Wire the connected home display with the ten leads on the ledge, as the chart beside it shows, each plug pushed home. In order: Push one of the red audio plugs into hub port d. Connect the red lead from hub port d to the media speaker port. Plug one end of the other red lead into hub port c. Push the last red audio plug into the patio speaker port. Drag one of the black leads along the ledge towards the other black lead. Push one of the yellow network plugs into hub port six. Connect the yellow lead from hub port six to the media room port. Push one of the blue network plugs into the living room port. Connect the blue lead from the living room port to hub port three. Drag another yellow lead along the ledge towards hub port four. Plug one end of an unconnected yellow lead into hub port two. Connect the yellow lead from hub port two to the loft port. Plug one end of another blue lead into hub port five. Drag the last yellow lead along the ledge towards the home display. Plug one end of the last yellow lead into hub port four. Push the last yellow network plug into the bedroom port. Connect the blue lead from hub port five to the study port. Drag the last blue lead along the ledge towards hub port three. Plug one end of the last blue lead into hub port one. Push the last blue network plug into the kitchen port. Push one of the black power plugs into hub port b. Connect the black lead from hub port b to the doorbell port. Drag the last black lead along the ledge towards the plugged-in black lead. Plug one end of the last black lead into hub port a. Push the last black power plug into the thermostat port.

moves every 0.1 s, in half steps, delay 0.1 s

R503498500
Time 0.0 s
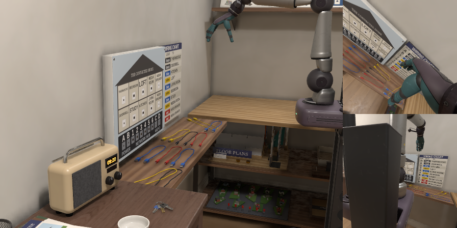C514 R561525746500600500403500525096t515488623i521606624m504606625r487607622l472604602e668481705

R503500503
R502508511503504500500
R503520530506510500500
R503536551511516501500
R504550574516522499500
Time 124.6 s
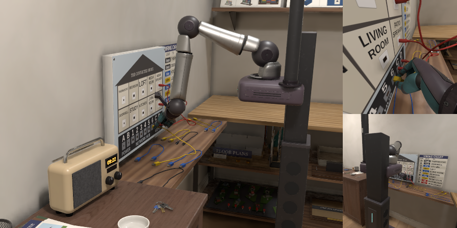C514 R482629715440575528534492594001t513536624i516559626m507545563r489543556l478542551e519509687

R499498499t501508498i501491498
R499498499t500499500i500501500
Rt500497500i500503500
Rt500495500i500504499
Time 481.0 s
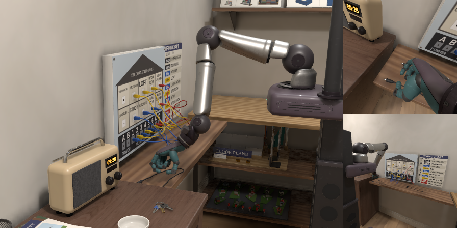C514 R493643592488592463405500532012t517528606i517566608m506544574r490540566l479539560e537520645

hold
hold
R498510491500494500500
R494524481500490500500
R492542475500488500500
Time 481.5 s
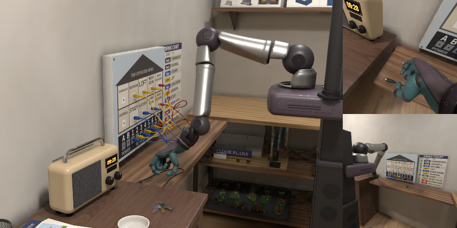C514 R493645590489592462404500529012t517528606i517566608m506544574r490540566l479539560e537521645

R492552475500492500500
R494552481500494500500
R498544489
R500532494
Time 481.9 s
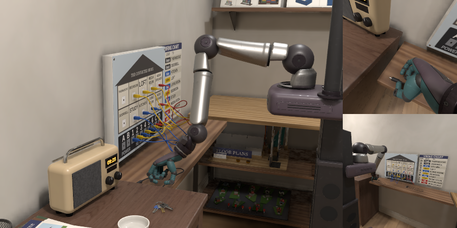C514 R491654587491592462403500525012t517528606i517566608m506544574r490540566l479539560e535530642

R501522499
R501512501
R501508501
hold
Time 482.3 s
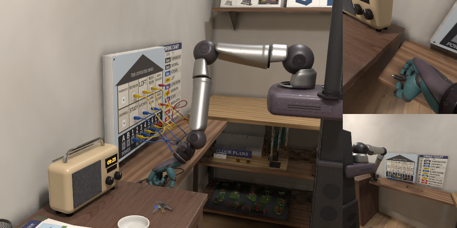C514 R491657586491592462403500525012t517528606i517566608m506544574r490540566l479539560e535533642

R501500501
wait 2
Rt500505500i500495500
hold
R501500501i501495500
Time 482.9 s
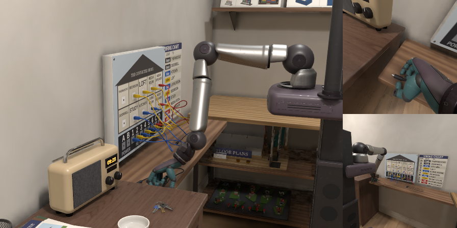C514 R491657586491592462403500525009t517530606i518564608m506544574r490540566l479539560e535533642

Ri501495500
Rt500501500i501495500
R503502500t500498500i500495500
R503500500t500496500i500495500
